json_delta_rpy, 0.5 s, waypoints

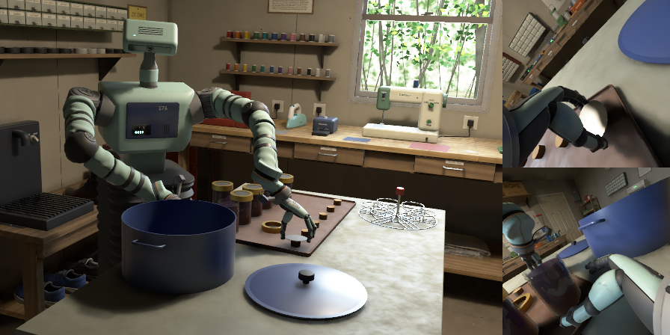R 492 69 43, 38 86 -34, 92 -40 0, 81, tips 13 -9 103, 20 88 105, 6 88 105. L 681 268 33, 0 0 -100, -54 -84 0, 62, tips 13 -2 105, 20 -76 105, 5 -77 105. Base. Camera 1938 -498 571, -88 43 -23, 43 90 5

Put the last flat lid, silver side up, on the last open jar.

{"right": {"position": {"x": 24.1, "y": 56.6, "z": 0.0}, "rotation": {"roll": 0.2, "pitch": 0.2, "yaw": -0.1}, "thumb": {"thumb_x": 0.1, "thumb_y": 0.0, "thumb_z": 0.0}, "index": {"index_x": -0.3, "index_y": 1.1, "index_z": -0.4}, "middle": {"middle_x": 0.0, "middle_y": -0.1, "middle_z": 0.0}}, "left": {"position": {"x": -46.1, "y": -38.9, "z": 69.5}, "rotation": {"roll": 0.1, "pitch": -0.3, "yaw": 0.0}, "grip": 0.56, "thumb": {"thumb_x": -0.1, "thumb_y": -3.8, "thumb_z": -0.1}, "index": {"index_x": 0.0, "index_y": 2.4, "index_z": 0.0}, "middle": {"middle_x": 0.0, "middle_y": 1.6, "middle_z": 0.0}}, "base": {"forward": -0.1, "left": 0.1, "turn_left": 0.0}}
